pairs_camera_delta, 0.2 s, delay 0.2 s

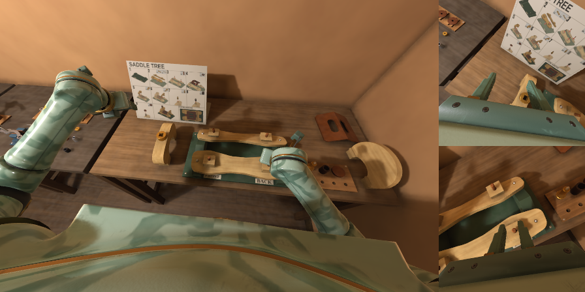R 206 45 552, 20 0 98, 93 30 -19, 26. L -354 -137 540, -16 -7 98, 96 -22 14, 66. Base. Camera 651, 0 -55 -84

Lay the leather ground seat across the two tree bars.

R: position x=+0 y=+0 z=+0 rotation rx=+0.0 ry=+0.1 rz=+0.0 | L: position x=+0 y=+0 z=+0 | base forward=+1 left=-6 turn_left=+0.8
